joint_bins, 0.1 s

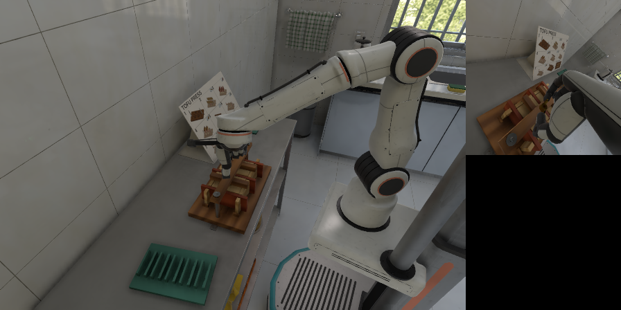R joints -35 4 116 -65 79 88, 517 150 179, 2 -1 -100, 55 -83 2, 19, tips 24 39 154, 24 95 156, 9 63 89, -15 60 80, -31 59 72. Torso joints 499. Base. Camera 137 736 799, 40 -67 -63, -86 -51 0

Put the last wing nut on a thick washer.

120 135 120 128 139 135 6 128 128 128 128 128 128 128 128 128 128 128 128 128 128 128 128 128 128 128
